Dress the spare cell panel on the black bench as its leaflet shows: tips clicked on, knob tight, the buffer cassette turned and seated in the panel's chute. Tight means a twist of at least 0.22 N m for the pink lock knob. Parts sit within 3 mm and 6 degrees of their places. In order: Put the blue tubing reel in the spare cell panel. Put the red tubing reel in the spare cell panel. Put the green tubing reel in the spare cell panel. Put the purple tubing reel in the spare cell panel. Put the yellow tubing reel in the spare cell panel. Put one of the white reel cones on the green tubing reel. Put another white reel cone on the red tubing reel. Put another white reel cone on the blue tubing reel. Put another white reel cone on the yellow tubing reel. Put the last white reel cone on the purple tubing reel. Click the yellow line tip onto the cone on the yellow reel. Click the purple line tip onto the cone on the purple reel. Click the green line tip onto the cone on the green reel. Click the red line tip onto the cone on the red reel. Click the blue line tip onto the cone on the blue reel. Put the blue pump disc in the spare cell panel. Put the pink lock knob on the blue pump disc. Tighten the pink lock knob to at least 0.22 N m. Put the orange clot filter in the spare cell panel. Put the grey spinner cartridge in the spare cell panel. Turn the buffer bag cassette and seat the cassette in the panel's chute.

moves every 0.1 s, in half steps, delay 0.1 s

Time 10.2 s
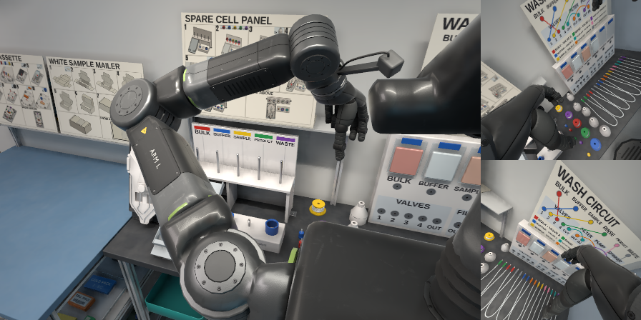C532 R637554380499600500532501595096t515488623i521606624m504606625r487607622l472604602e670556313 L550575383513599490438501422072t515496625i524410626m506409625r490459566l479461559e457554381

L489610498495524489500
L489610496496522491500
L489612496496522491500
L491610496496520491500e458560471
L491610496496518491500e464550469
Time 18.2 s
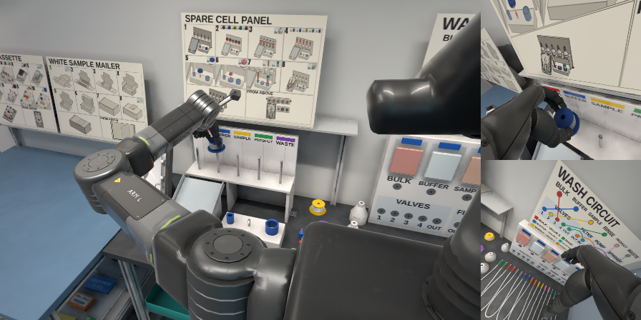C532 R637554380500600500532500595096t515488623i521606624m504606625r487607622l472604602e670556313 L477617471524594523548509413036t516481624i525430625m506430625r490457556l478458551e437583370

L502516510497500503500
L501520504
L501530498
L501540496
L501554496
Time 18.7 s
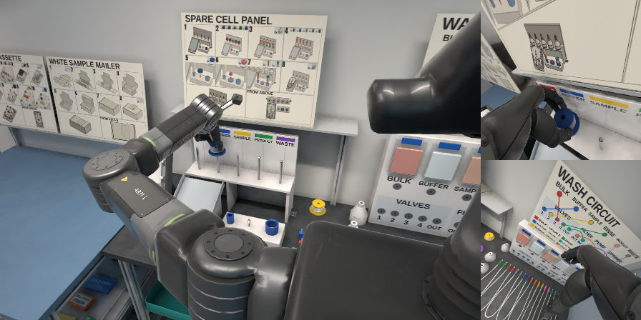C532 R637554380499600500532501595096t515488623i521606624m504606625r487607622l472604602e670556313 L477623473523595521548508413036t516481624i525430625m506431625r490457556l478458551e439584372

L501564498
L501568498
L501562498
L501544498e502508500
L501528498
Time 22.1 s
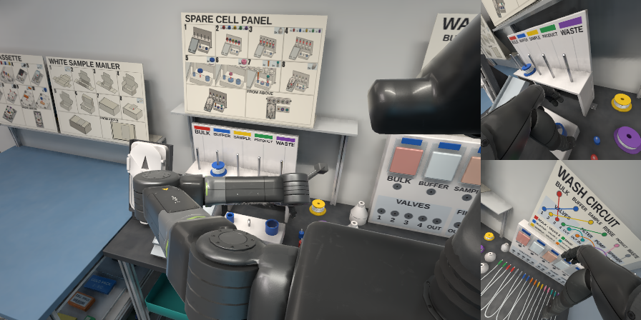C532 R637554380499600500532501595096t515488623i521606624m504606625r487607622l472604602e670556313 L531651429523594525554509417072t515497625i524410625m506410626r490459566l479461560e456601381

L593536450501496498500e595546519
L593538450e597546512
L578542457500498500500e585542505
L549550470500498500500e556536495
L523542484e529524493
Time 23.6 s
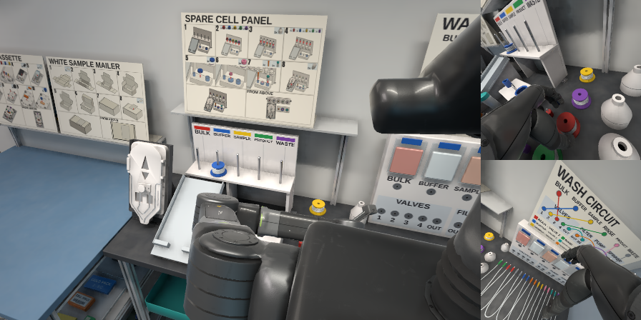C532 R637554380499600500532501595096t515488623i521606624m504606625r487607622l472604602e670556313 L557673415523593527557510419063t515493625i524415625m506415626r490459566l479461560e483618383

L498518499t500496500i500505500m500505500
L500508498t500496500i500505500m500505500
L500502498t500496500i500505500m501505500
Lt500496500i500505500m501506500
Lt500496500i500505500m500506500
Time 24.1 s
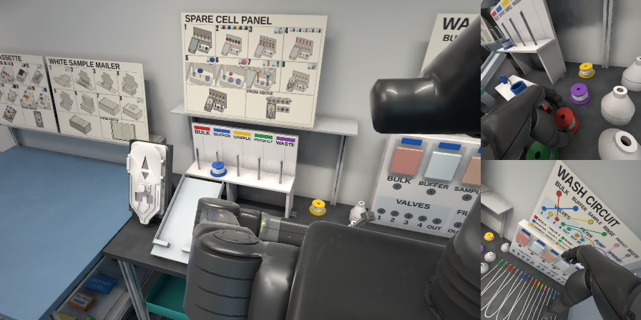C532 R637554380499600500532501595096t515488623i521606624m504606625r487607622l472604602e670556313 L557677415523593527557510419049t515487625i524423625m506423626r490459566l479461560e484620382

Lt500496500i500505500m500506500
Lt500495500i500505500m500506500
Lt500495500i500505500m500506500
Lt500499500i500501500m500501500
Lt501490499i499504499m500504498r500500499l500500499
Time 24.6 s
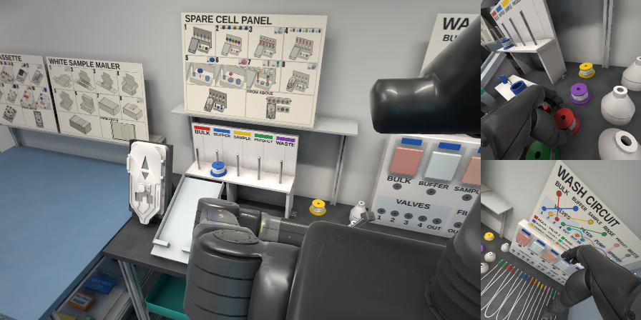C532 R637554380499600500532501595096t515488623i521606624m504606625r487607622l472604602e670556313 L557677415523593527557510419039t515484625i524429626m507431626r490459566l479461560e484620382

Lt501482496i499507498m499508496r500500497l500500497
Lt502476495i499510498m499511496l501500497
L498494500i499510498r500500497
L492468502500498498500t501477495i499512497m500512496r500500497l501499497e494482510
L482440504e483470514
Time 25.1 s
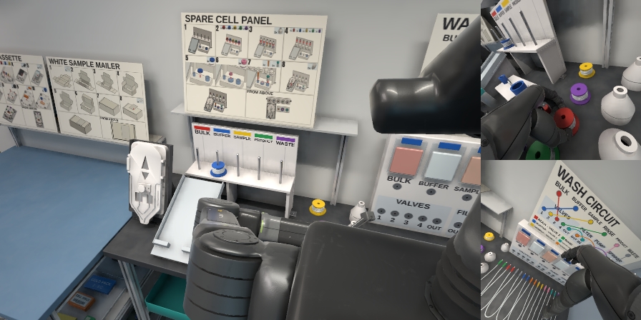C532 R637554380499600500532501595096t515488623i521606624m504606625r487607622l472604602e670556313 L557677415523593527557510419036t515482624i524430626m506431625r490460563l479461557e483620382

L460424513500496500500r500500497e460460513
L435424519500494502500r500500497l500500498e442458507
L418424527500490500500e429454502
L412426529500490500500r500499497l500500498e423452497
L410426529498490500500e424452491
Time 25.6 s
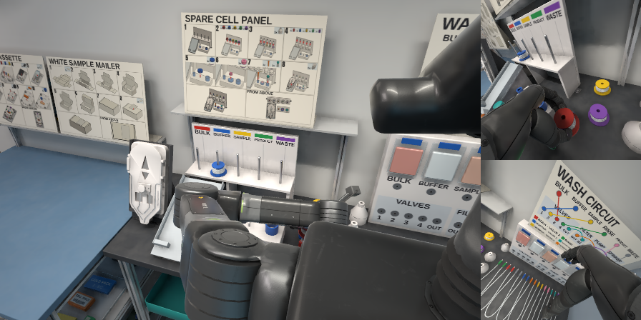C532 R637554380499600500532501595096t515488623i521606624m504606625r487607622l472604602e670556313 L544659420522593528562509422036t515482624i524430625m506431625r490460559l479460553e473611385

L412428529498492500500e427452486
L414428528500490500500r499499499l500499499e428452482
L412430529500490502500
L413430530499490502500
L412432535498490500500r500499499l500499499
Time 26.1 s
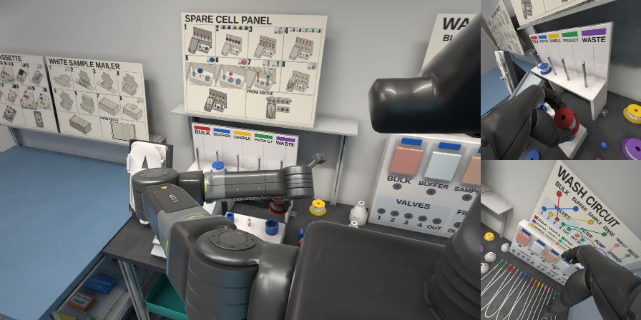C532 R637554380499600500532501595096t515488623i521606624m504606625r487607622l472604602e670556313 L522641427519594529568509427036t515482624i524430625m506431625r490458557l478459551e454599381

L413438541500490500500
L410442547500490500500
L412448553500490502500e456464471
L413454559500490502500
L414462565500490500500
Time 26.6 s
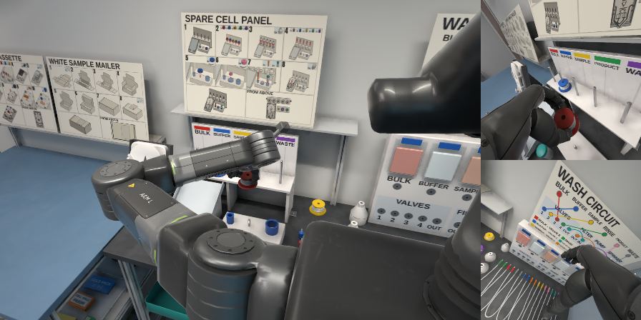C532 R637554380499600500532501595096t515488623i521606624m504606625r487607622l472604602e670556313 L500627439516594530574509433036t515482624i524430625m506431625r490458556l478458551e441590373

L417468568500488500500
L418472572500488500500
L417472575500488502500
L419474574500490502500
L421474574502490501500e509486510
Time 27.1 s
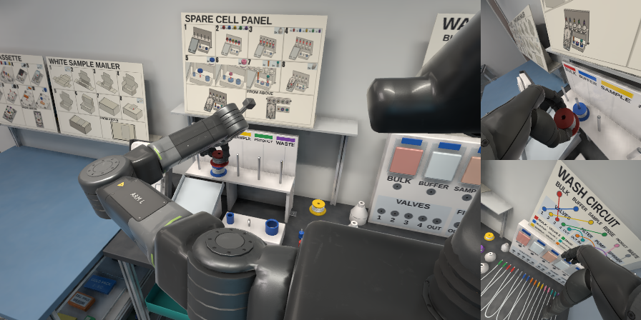C532 R637554380499600500532501595096t515488623i521606624m504606625r487607622l472604602e670556313 L478620458513594530580508440036t515482624i524430625m506431625r490458556l478458551e437586371

L419474574502490500500t503477495m500511497r500499500
L423476573502490500500
L447492564500492502500
L475506553
L495508530502498501500
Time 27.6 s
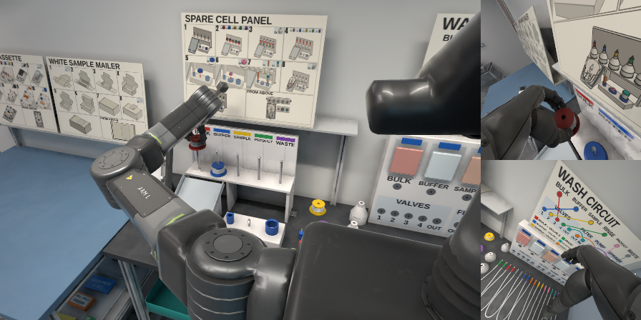C532 R636554380500600500532500595096t515488623i521606624m504606625r487607622l472604602e670556313 L461617476511595531584508446036t515482625i524430625m507432626r490457556l478458551e442584375

L502502510
hold
hold
hold
hold
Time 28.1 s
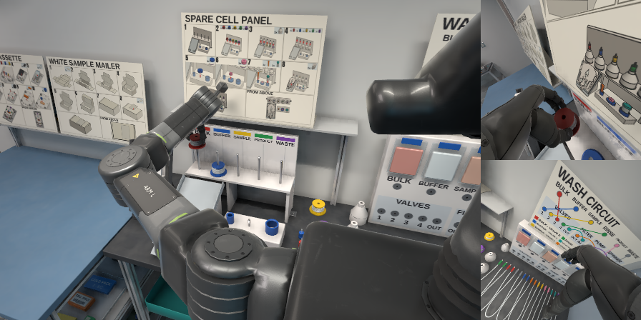C532 R637554380500600500532500595096t515488623i521606624m504606625r487607622l472604602e670556313 L460618478510594532584509447036t515482625i524430625m507432626r490457556l478458551e445585377

L504498499
L506498499
hold
hold
hold
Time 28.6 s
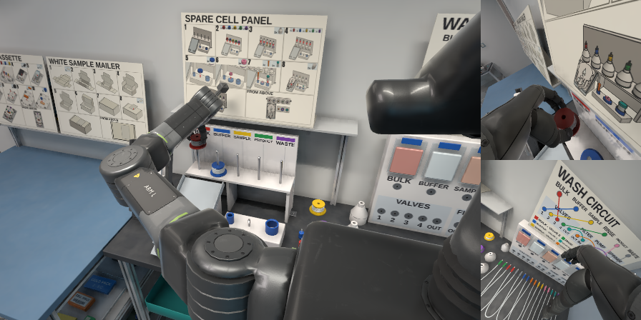C532 R637554380499600500532501595096t515488623i521606624m504606625r487607622l472604602e670556313 L461618479510594532584509447036t515482625i524430625m507432626r490457556l478458551e445585377

L499498496498492500500
L497502495496486501500
L499508496496486501500
L499514496
L501526498
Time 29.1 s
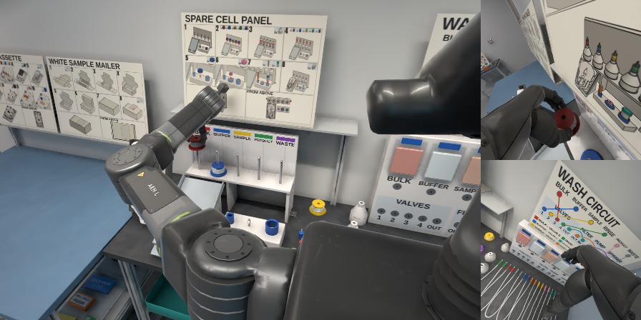C532 R637554380499600500532501595096t515488623i521606624m504606625r487607622l472604602e670556313 L460620478507595530588508453036t515482625i524430625m507432626r490457556l478458551e447585379

L499538496
R501498496 L499554496
L500566498
L501570498
L503564497e504516499
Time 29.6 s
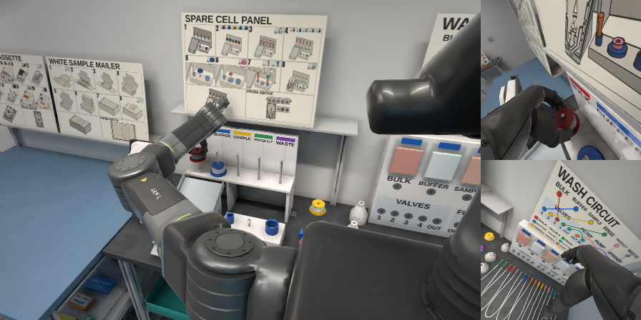C532 R637554380500600500532500595096t515488623i521606624m504606625r487607622l472604602e670556313 L460633478507595530588508453036t516482625i524430625m507432626r490457556l478458551e447590378

L501548498
L500528498
L501512496
hold
hold
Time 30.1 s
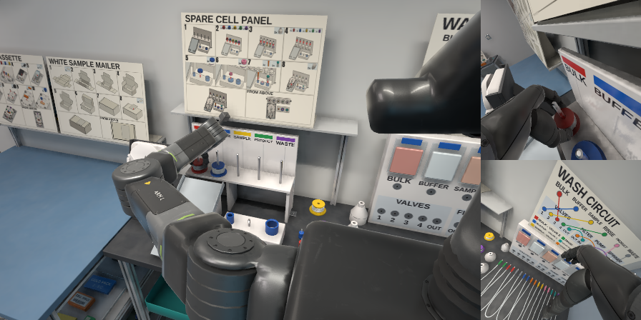C532 R637554380499600500532501595096t515488623i521606624m504606625r487607622l472604602e670556313 L460642478507595530588508453036t516482625i524430625m507432626r490457556l478458551e448593378

hold
hold
hold
L500498498
L499498496
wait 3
L500496498t500488498i499506499m500505498
L500494498t499500500i500501500m500501500
L501492498t500501500i500499500m500499500
L501488498t500501500i500498500m500498500
L501476496t500501500i500497500m500498500
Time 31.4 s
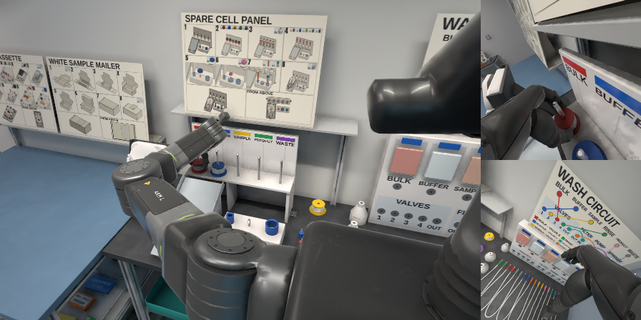C532 R637554380499600500532501595096t515488623i521606624m504606625r487607622l472604602e670556313 L460642478507595530588508453039t515484625i524430626m507431626r490457556l478458551e448593378

L499462488t500502500i500497500m500497500
L499450461t500507500i500491500m500489500r500502503l500501503
L505454433500504498500t500511500i500487500m500484500r500503504
L533478421501510498500t500512500i499485500m500483499r500502507l501502506
L566506421502516500500t500507500r500501505l500501503
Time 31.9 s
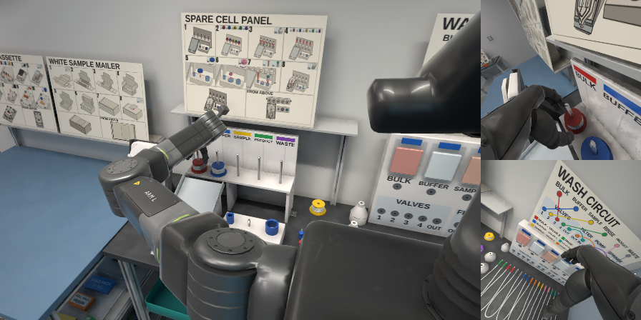C532 R637554380499600500532501595096t515488623i521606624m504606625r487607622l472604602e670556313 L460634472508595530588508453055t515490625i524420626m507420626r490459558l478459553e442590374

L588524426500520500500r500501503
L592530429500520498500m499499500r500500502l501501503e489504488
L592530429500518498500r500500502e497502497
L592528429500518500500r500500502
L592528427500520500500t500499500r500500502l500500502
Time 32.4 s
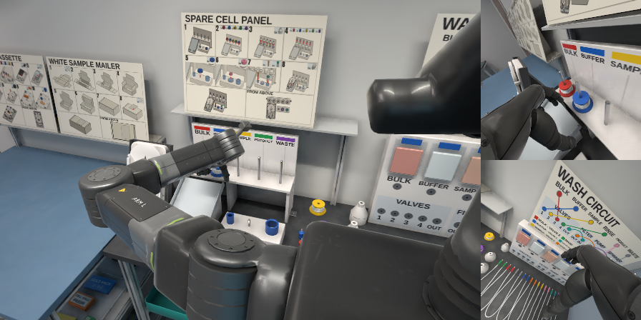C532 R637554380499600500532501595096t515488623i521606624m504606625r487607622l472604602e670556313 L482639452513594530579508439073t515497625i523410626m506409625r490460565l479461558e437591369

L590528428500520498500l500500501
L590528428500520498500
L588528428500518500500
L590528428502518500500
L590528428501518498500e534526521
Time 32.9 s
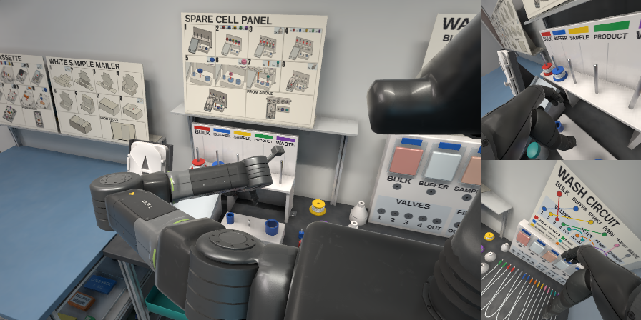C532 R637554380499600500532501595096t515488623i521606624m504606625r487607622l472604602e670556313 L502646436518594528569508428072t515497625i523410626m506410625r490460566l479461560e440596371

L590526428500520498500e538526524
L589524430500520500500e545528527
L586526429500518500500
L588526428502518500500
L587528431502518500500
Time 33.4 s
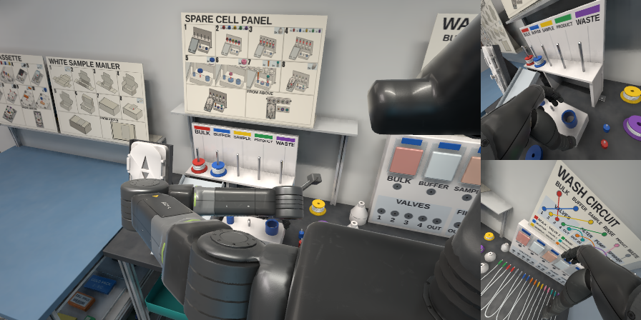C532 R637554380499600500532501595096t515488623i521606624m504606625r487607622l472604602e670556313 L525653418523594526557509418072t515497625i523410626m506410625r490460566l479461560e450603377

L590528428501520498500e570542521
L588528428500518498500e574540518
L585530431500518498500e575540513
L561540451500512500500e556538503
L536548469500508500500e534532496
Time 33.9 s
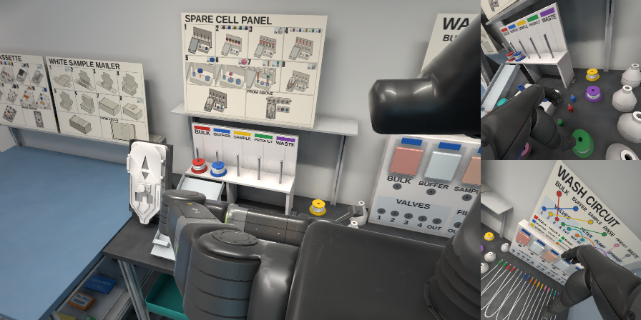C532 R637554380499600500532501595096t515488623i521606624m504606625r487607622l472604602e670556313 L547660401527594523543509410072t515497625i523410626m506410625r490460566l479461560e467614381

L513534487
hold
L498500499
hold
hold
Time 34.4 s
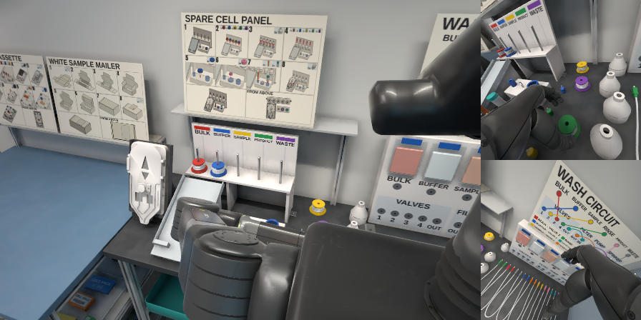C532 R637554380499600500532501595096t515488623i521606624m504606625r487607622l472604602e670556313 L552667397528594522540509409072t515497625i523410626m506410625r490460566l479461560e472619381

hold
hold
L496498501
hold
hold
L498498499
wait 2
L500508498t500496500i500504500m500505500
L500518498502500500500
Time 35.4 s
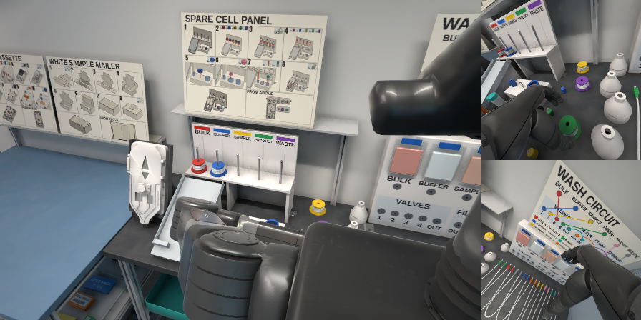C532 R637554380499600500532501595096t515488623i521606624m504606625r487607622l472604602e670556313 L551667397528594522540509409072t515497625i523410626m506410625r490460566l479461560e472618381

L500530498i500504500m500505500
L500534498t499497500i500504500m500505500
L498534499t499497500i500504500m500505500
L498526499t500497500i500504500m500505500
L498516499t500497500i500505500m500505500
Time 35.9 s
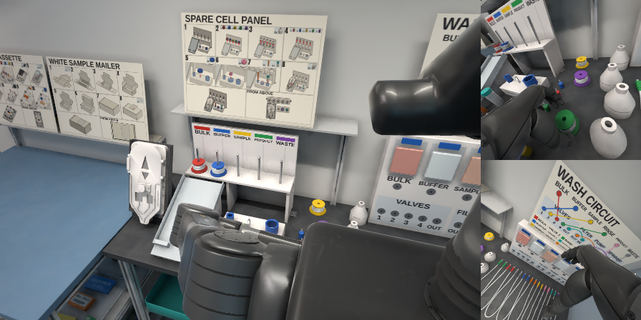C532 R637554380499600500532501595096t515488623i521606624m504606625r487607622l472604602e670556313 L551675397528593522540510409059t515491625i523417626m506418625r490460566l479461560e472622379

L500510498t500496500i500505500m500505500
Li500505500m500505500
Lt500496500i500505500m500505500
Lt500496500i500505500m500505500
Lt500496500i500506500m500505500
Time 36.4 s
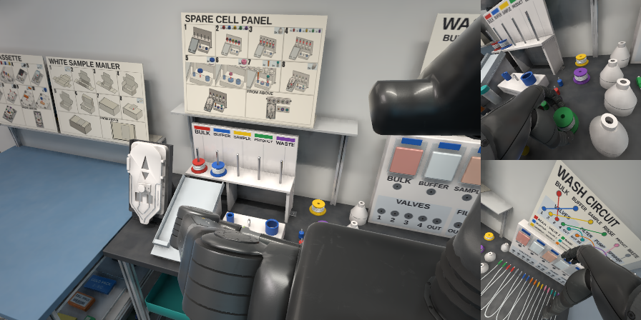C532 R637554380499600500532501595096t515488623i521606624m504606625r487607622l472604602e670556313 L551677397528593522540510409046t515486625i523424626m506426625r490460566l479461560e472623378

Lt500495500i500506500m500505500
Lt500495500i500506500m500505500
L498498499t500499500i500501500m500501500
Lt501491499i500504499m500504499r500500499l500500499
Lt501482497i499507498m500507497r500500497l500500497
L498482500t502476495i499511497m500510496l501500497e500486508
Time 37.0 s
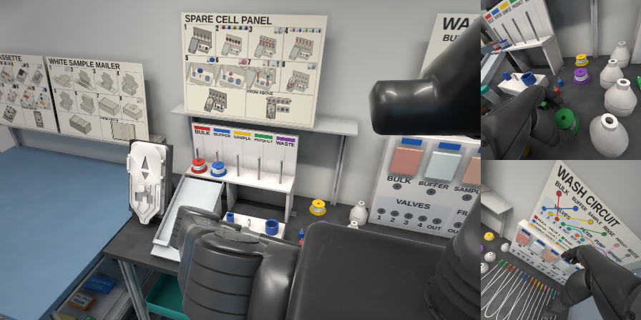C532 R637554380499600500532501595096t515488623i521606624m504606625r487607622l472604602e670556313 L551677397528593522540510409039t515484625i524429626m506430626r490460566l479461559e472623378

L495456505r500500497
L486432520500498500500t502476494i499512497m500512496r500500497l501499497
L470422540500496500500
L460420557498494500500r500500497e458444514
L453422564498494500500r500500497l500500498e455440510
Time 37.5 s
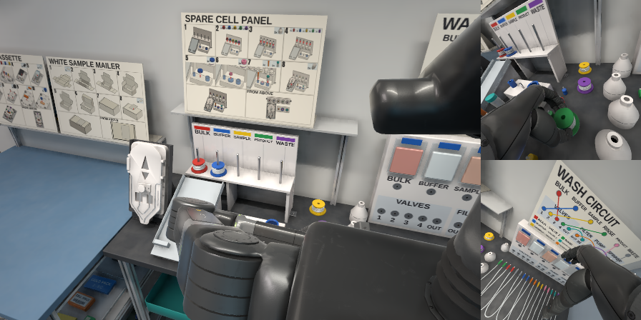C532 R637554380499600500532501595096t515488623i521606624m504606625r487607622l472604602e670556313 L548664403528593523542510410036t515482624i524431625m506431625r490460561l479460555e466614381

L452422569500494500500e452442505
L452424569500494502500e457446502
L452424569500494502500r500499498l500499498e461448499
L452422569500494500500e464452496
L452422569500492500500e466454496
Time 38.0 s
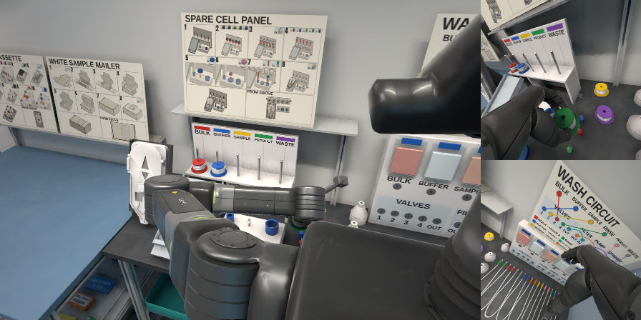C532 R637554380499600500532501595096t515488623i521606624m504606625r487607622l472604602e670556313 L537648418526594523546509412036t515482624i524431625m506431625r490460558l479460553e458603382

L452422569500492500500r499499499l500499499e472456496
L452424569500494500500e476458495
L452424569500494500500e478462495
L452426569500492502500r500498499e487464499
L453428570500492502500
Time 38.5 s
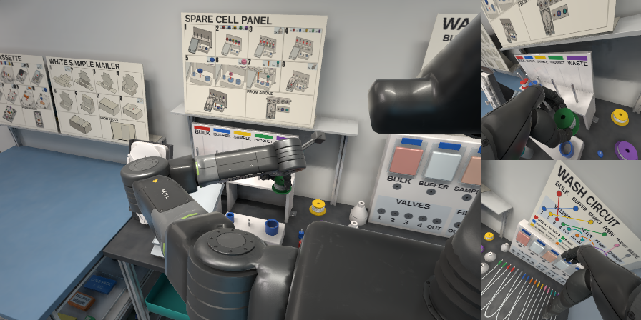C532 R637554380499600500532501595096t515488623i521606624m504606625r487607622l472604602e670556313 L525629436524594524551509414036t515482624i525431625m506431625r490459557l478459551e451592380

L449440573500492500500
L443452581500492500500
L452476577500494500500
L472498566
L493510543502498501500
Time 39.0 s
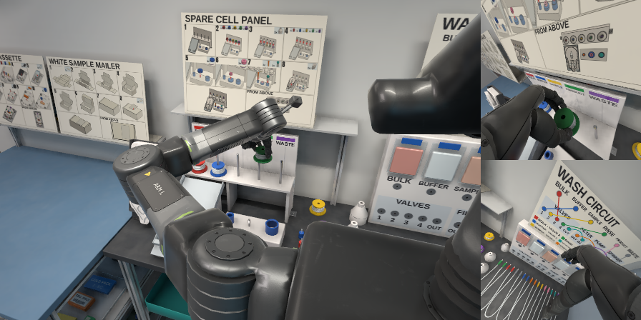C532 R637554380499600500532500595096t515488623i521606624m504606625r487607622l472604602e670556313 L512616457522594524557508418036t515482624i525431625m506431625r490457556l478459551e451587381

L500508518502498501500
hold
hold
hold
hold
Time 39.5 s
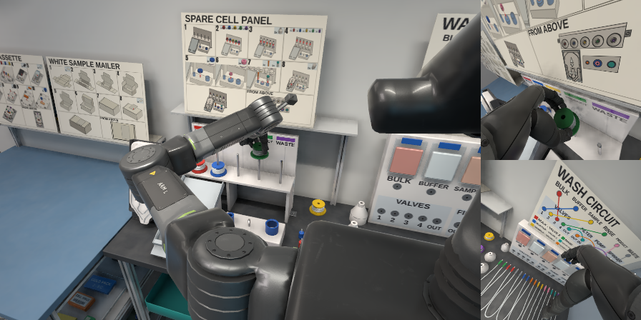C532 R637554380499600500532501595096t515488623i521606624m504606625r487607622l472604602e670556313 L512618462522594525557509418036t515482624i525431625m506431625r490457556l478459551e452587382

hold
L501498498
L503498497
hold
hold
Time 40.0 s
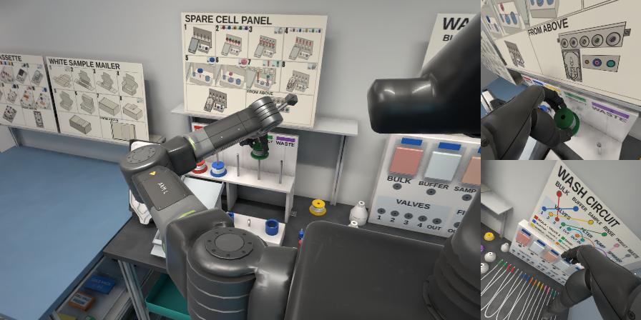C532 R637554380499600500532501595096t515488623i521606624m504606625r487607622l472604602e670556313 L512618462522594526557509418036t515482624i525431625m506431625r490457556l478459551e452587382

hold
L498504500498500500500
L498512500496500501500
L498518500
L500520498
L500532498
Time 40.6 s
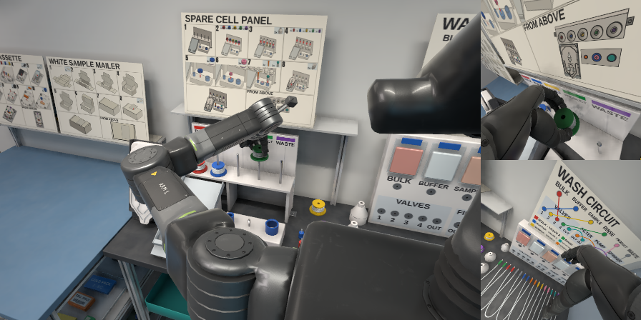C532 R637554380499600500532501595096t515488623i521606624m504606625r487607622l472604602e670556313 L512621462521595524557508418036t515482624i525431625m506431625r490457556l478459551e453588382

L499546496e497512497
L500560498
L500564498
L500562498
L501554498
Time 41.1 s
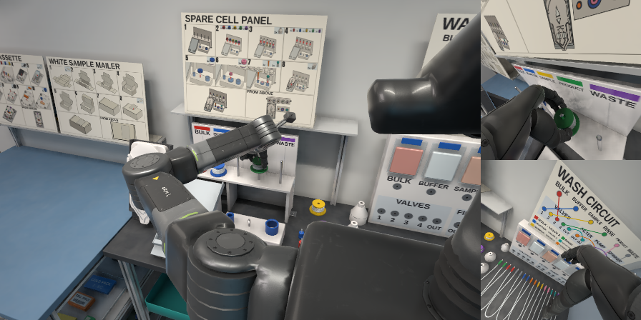C532 R637554380499600500532501595096t515488623i521606624m504606625r487607622l472604602e670556313 L511635462521595524557508418036t515482624i525431625m506431625r490457556l478459551e452593381

L501540498
L501526496
L499510496
hold
hold
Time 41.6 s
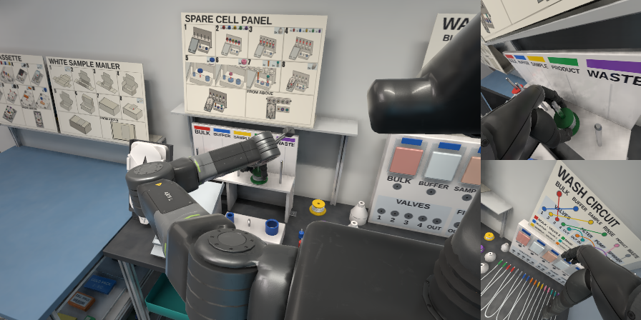C532 R637554380499600500532501595096t515488623i521606624m504606625r487607622l472604602e670556313 L511642462521595524557508418036t515482624i525431625m506431625r490457556l478459551e453596381

Lt502477495i497513497
hold
Lt501488498i499506498m500506498
L500498498t500499500i501500500m500501500
L500496498t500501500i501499500m500499500
L501494498t500501500i500498500m500498500
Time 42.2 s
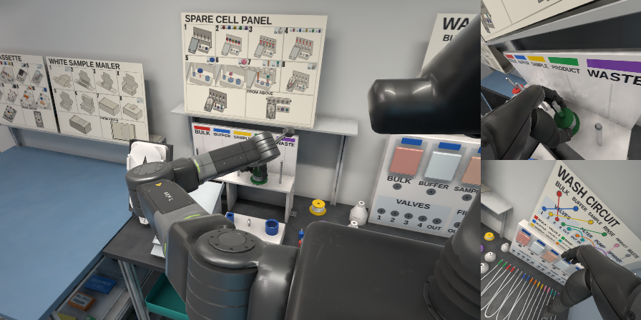C532 R637554380499600500532501595096t515488623i521606624m504606625r487607622l472604602e670556313 L511642462521595524557508418038t516483625i525430625m506430625r490457556l478459551e453596381

L500484498t500501500i500498500m500498500
L499468496t500502500i500497500m500497500
L495456477t500507500i500490500m500489500r500502504l500501503e485478495
L490454447t500512500i499486500m500485500
L503474425t500512500i499485500m500485500r500502507l501502506
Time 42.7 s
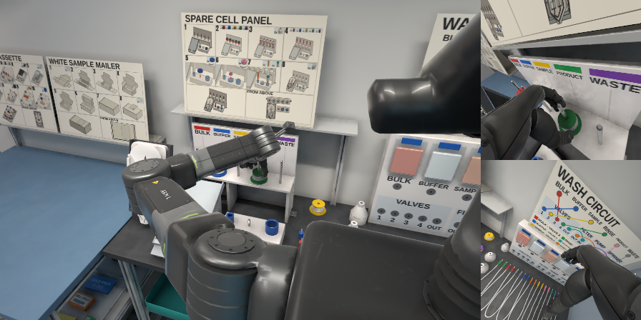C532 R637554380499600500532501595096t515488623i521606624m504606625r487607622l472604602e670556313 L511636459521595524557508418051t516488625i525422626m506422626r490458558l478459552e451594380

L539506419502500500500t500507500l500501503
L569532418
L582542421r500500502l500500502e537528518
L582542421501500498500r500500502e546528520
L582540421r500500502
